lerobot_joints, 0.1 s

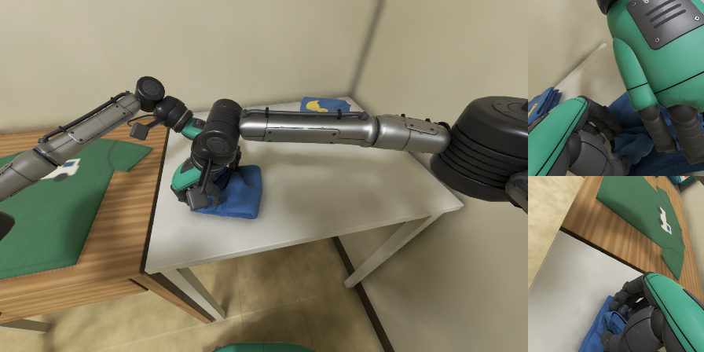R joints 100 15 -92 99 78 -59 1, 447 130 38, 11 -16 -98, 13 98 -14, 29, tips 15 25 124, 21 68 125, 4 68 125, -13 69 122, -27 70 110. L joints 78 41 -63 79 111 -77 -62, 551 108 38, -7 -13 -99, 6 99 -14, 29, tips 15 -25 124, 21 -69 126, 4 -68 125, -13 -68 122, -28 -71 109. Torso joints 167. Base. Head 0 34. Camera 185 0 407, 68 0 -74, 0 -100 0
{"right_j1.pos": 99.7, "right_j2.pos": 14.7, "right_j3.pos": -91.6, "right_j4.pos": 98.9, "right_j5.pos": 78.4, "right_j6.pos": -59.3, "right_j7.pos": 1.3, "right_grip.pos": 30, "right_thumb_x.pos": 15.0, "right_thumb_y.pos": 24.7, "right_thumb_z.pos": 124.1, "right_index_x.pos": 20.6, "right_index_y.pos": 68.4, "right_index_z.pos": 125.1, "right_middle_x.pos": 4.0, "right_middle_y.pos": 68.4, "right_middle_z.pos": 125.1, "right_ring_x.pos": -12.7, "right_ring_y.pos": 68.8, "right_ring_z.pos": 121.8, "right_little_x.pos": -27.3, "right_little_y.pos": 70.5, "right_little_z.pos": 109.6, "left_j1.pos": 78.4, "left_j2.pos": 40.7, "left_j3.pos": -62.9, "left_j4.pos": 79.2, "left_j5.pos": 110.9, "left_j6.pos": -77.1, "left_j7.pos": -62.2, "left_grip.pos": 30, "left_thumb_x.pos": 15.2, "left_thumb_y.pos": -24.6, "left_thumb_z.pos": 124.0, "left_index_x.pos": 21.1, "left_index_y.pos": -68.6, "left_index_z.pos": 125.7, "left_middle_x.pos": 3.8, "left_middle_y.pos": -68.4, "left_middle_z.pos": 125.1, "left_ring_x.pos": -12.7, "left_ring_y.pos": -68.4, "left_ring_z.pos": 121.7, "left_little_x.pos": -27.7, "left_little_y.pos": -70.7, "left_little_z.pos": 109.5, "t1.pos": 166.9, "forward.pos": 0.0, "left.pos": 0.0, "turn_left.pos": 0.0, "pan.pos": 0.0, "tilt.pos": 34.5}

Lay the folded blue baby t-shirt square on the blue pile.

{"right_j1.pos": 98.4, "right_j2.pos": 16.6, "right_j3.pos": -91.2, "right_j4.pos": 100.7, "right_j5.pos": 76.4, "right_j6.pos": -56.2, "right_j7.pos": 2.5, "right_grip.pos": 30, "right_thumb_x.pos": 15.1, "right_thumb_y.pos": 24.7, "right_thumb_z.pos": 123.7, "right_index_x.pos": 20.6, "right_index_y.pos": 68.5, "right_index_z.pos": 125.1, "right_middle_x.pos": 4.0, "right_middle_y.pos": 68.3, "right_middle_z.pos": 125.1, "right_ring_x.pos": -12.7, "right_ring_y.pos": 68.3, "right_ring_z.pos": 121.8, "right_little_x.pos": -27.8, "right_little_y.pos": 69.9, "right_little_z.pos": 109.6, "left_j1.pos": 79.9, "left_j2.pos": 40.4, "left_j3.pos": -64.2, "left_j4.pos": 79.9, "left_j5.pos": 108.3, "left_j6.pos": -77.9, "left_j7.pos": -60.2, "left_grip.pos": 29, "left_thumb_x.pos": 15.0, "left_thumb_y.pos": -25.2, "left_thumb_z.pos": 124.2, "left_index_x.pos": 21.1, "left_index_y.pos": -68.4, "left_index_z.pos": 125.7, "left_middle_x.pos": 3.7, "left_middle_y.pos": -68.2, "left_middle_z.pos": 125.0, "left_ring_x.pos": -12.7, "left_ring_y.pos": -67.9, "left_ring_z.pos": 121.9, "left_little_x.pos": -27.7, "left_little_y.pos": -70.8, "left_little_z.pos": 109.5, "t1.pos": 166.9, "forward.pos": 0.0, "left.pos": 0.0, "turn_left.pos": 0.0, "pan.pos": -0.1, "tilt.pos": 34.5}
